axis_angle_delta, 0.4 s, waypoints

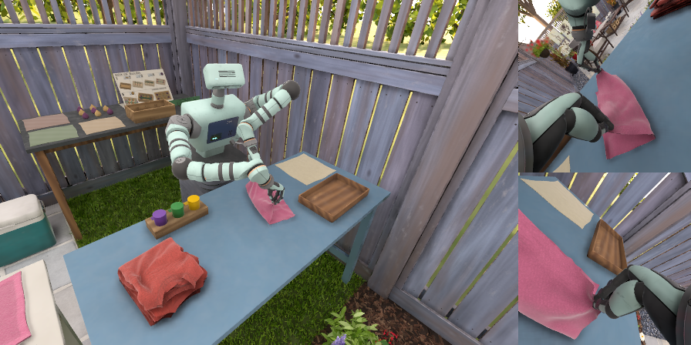R 632 -72 101, 0 0 -100, 36 93 0, 0, tips 14 32 104, 18 40 105, 3 37 105. L 407 -3 120, 0 0 -100, -100 8 0, 0, tips 9 -45 100, 15 -40 103, 2 -47 106. Base. Camera 1219 -703 775, -63 57 -53, 65 76 4

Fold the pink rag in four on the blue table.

right position: 0.9 2.5 -1.0; rotation: -0.05 0.03 -1.00 2.7; thumb: 0.2 2.2 -1.1; index: -0.2 -1.6 -0.8; middle: 0.2 -0.7 -0.4
left position: 0.5 2.9 -1.5; rotation: -0.07 0.09 0.99 1.5; thumb: 0.6 -1.1 -0.6; index: 0.1 0.9 -0.5; middle: 0.2 0.9 -0.5
base: 0.0 0.0 0.0
